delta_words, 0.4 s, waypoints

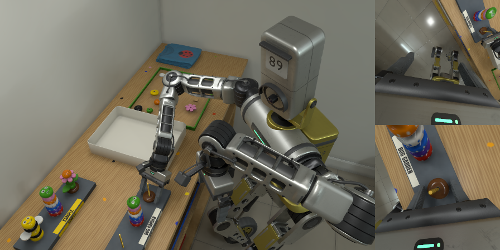R -141 1026 692, -27 87 -42, -84 0 54, 61. L 63 669 448, 0 100 0, -33 0 95, 110. Base. Camera 1069, 0 69 73, 100 -1 0

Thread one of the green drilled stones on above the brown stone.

R up 36 B500500500
